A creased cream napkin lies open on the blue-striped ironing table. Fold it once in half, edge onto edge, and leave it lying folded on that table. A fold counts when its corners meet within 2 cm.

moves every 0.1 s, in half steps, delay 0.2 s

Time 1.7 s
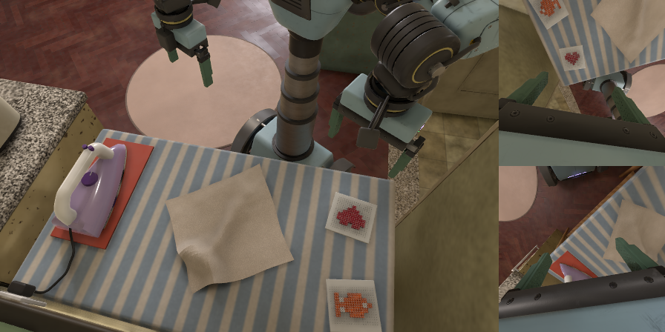C559 R461626389500600501571500430110e426583454 L543616324499600500428500570110e611556356

Le507528486
R503500499501500498460 L503502499500500500460e507528486
R510502497500500494460 L507504498498500499460e509518493
R523504496500500487463 L517510495497502497460
R541504492500500477500 L531520492493504495470
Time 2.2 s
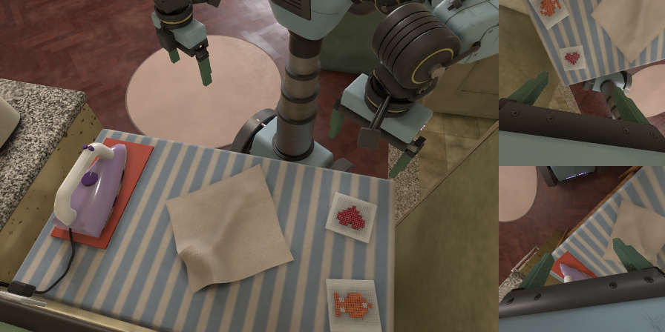C559 R461626389501600501571500430095e426583454 L544616323499600499428500570102e612560354

R561502486500500464500 L547528488489506494500
R580498480499504451500 L559536485486508491500e541534511
R597486474499506440500 L561540484485510488500
R607468463498512429500 L563544485483510487500
R607452452499518423500 L561546484483508487500
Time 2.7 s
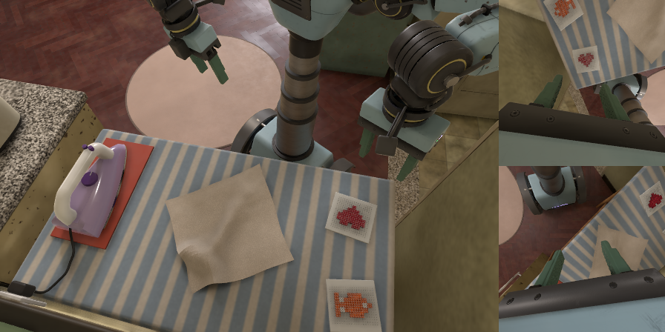C559 R477627385533594500566477429065e427590451 L555623320505599490432511573064e619567355

R590442446500522425500 L554546488483508489500e540578506
R568436444500526430500 L544544491485510488500e532550512
R549428435502532430500 L530550494483512487500
R533418421505538427500 L517560495478512484500
R515424418507538434500 L497554501480512486500e495554485
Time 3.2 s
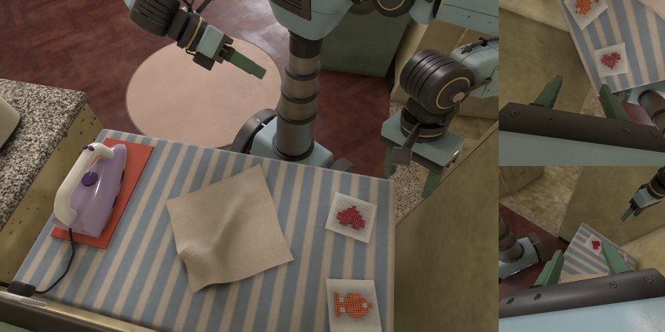C559 R500612371584553487523444420065e431606446 L569636317514596475441528576064e630584357

R497444427509534448500 L479540505486508491500e484620473
R487456436510530457500 L469524508489506494500e469654474
R479460437510530457500 L468522512490504492500e459636478
R462462429512536455500 L460520515490504492500e448592479
R449470417518542451500 L451518518490506492500e446544474
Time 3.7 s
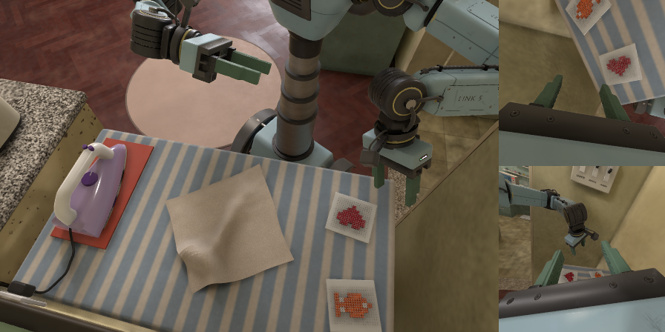C559 R501596351591508460468453418065e437617442 L565647318520589459451545575064e628605353

R436482414522544451500 L446518519491506495500e447506470
R430498419526542452500 L446516519493504495500e449486466
R422512422528544453500 L447516521493504495500e447476465
R411534423534546453500 L443516522493504495500e438470465
R402556425541548451500 L439518522493504495500e430472466
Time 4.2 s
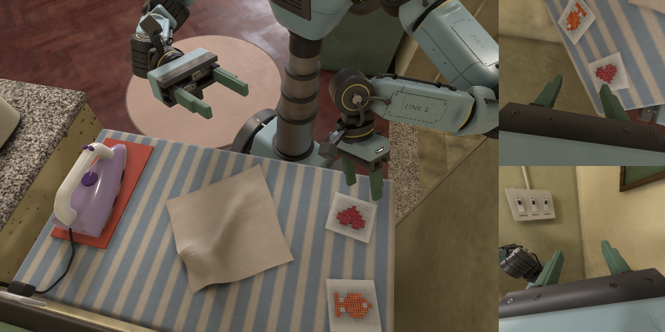C559 R486591330567484428426492433065e441622440 L551652323523584451458554573064e614616346

R401582434548546450500 L434518523494506493500e418474468
R407604447555544450500 L433518525494506493500e412474472
R421620465556540452500 L435516525493504495500e412478478
R430628481557536455500 L440514525493504495500e414482485
R448638498559530456500 L440516523493504495500e418492491
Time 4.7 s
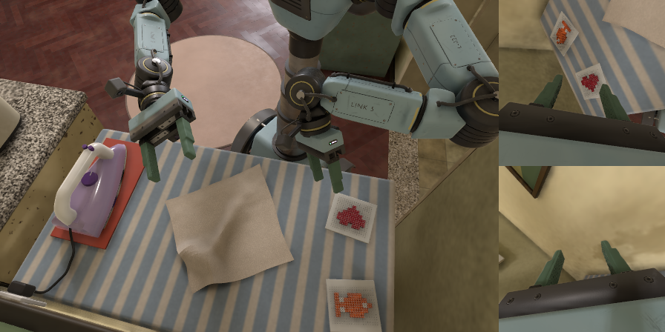C559 R461611312526500403416550478065e439614440 L534656329525579444464562570064e594609337

R464642512563526455500 L438518524495504496500e416496497
R484642526563522455500 L435520525495504496500e412492502
R500630536559518456500 L433522526495504496500e408484507
R515612542553512460500 L433524525495504496500e408480513
R525590543547506464500 L433528525495504496500e408480519
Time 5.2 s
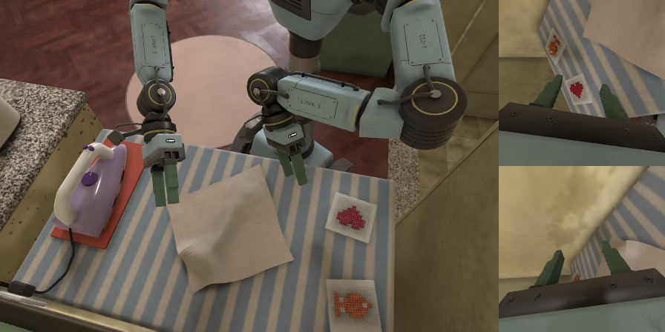C559 R451647315511544411446578532065e444595434 L517661336527574438469567567064e570606336

R529572538539504470500 L439536522494504498500e410480524
R528564534531502475500e508528495 L445546522494504498500e417486529
R523558525520500482500e498538499 L460552515e439502527
R512552515512500490500e500542500 L480554508e466518517
R510552508507500494500e504546500 L495556502500500500500
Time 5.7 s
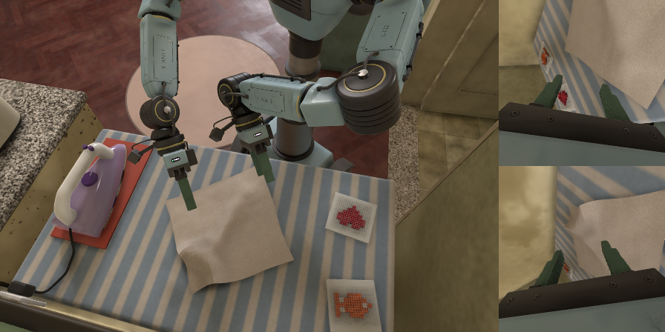C559 R458669325524567430471574561065e451596429 L501670342527569433473572564064e545601342

R509554505e504550500 L501552503
R498540499e505544504 L497536501
R500538500e508546501 L499532502
R500532500e508540501 L500526500
R501528498e513534500 L503522499
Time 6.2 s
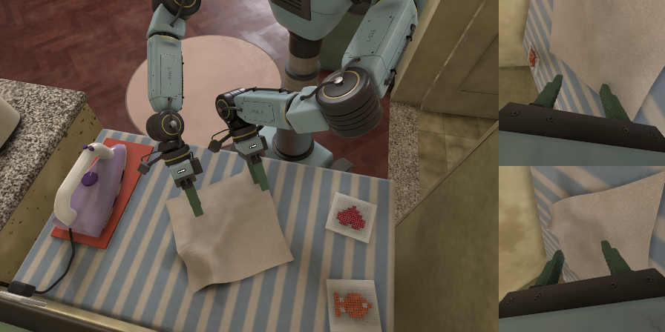C559 R459682326527569433474572564065e452609429 L499683343527569433474572564064e539608345

R498522499e511528500 L502518501
R501518498e508522501 L503520499
R498518499 L501522498
hold
hold
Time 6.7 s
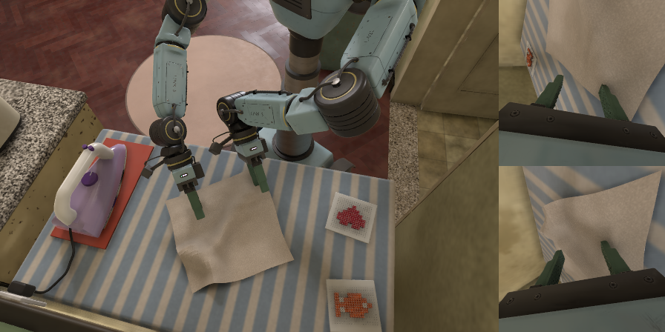C559 R459686326527569433474572564064e455616430 L499685343527569433473573563062e539610346

hold
hold
R502514505502504501500 L506516500503506499500
R506512517502508501500 L515512501503512499500
R517510536500516500500 L528510504503518499500
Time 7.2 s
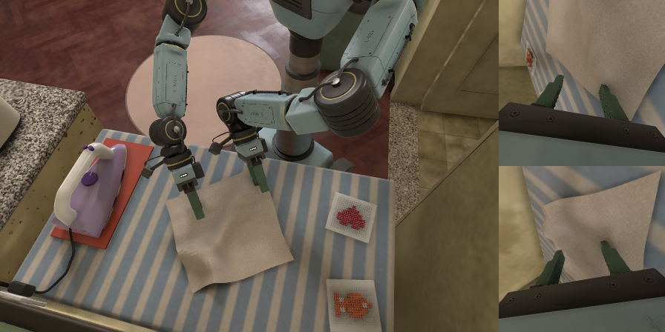C559 R459686326527569433474572564063e455617430 L499685343527569433474573564062e539610346

R527510555501524498500 L540510508501524498500
R527510565501528498500 L543510511501530498500
R522510568503532499500e503426499 L539510515501532498500
R519512571504532500500e506440500 L532510518501532498500
R515512574504532500500e502462501 L526508522503532497500
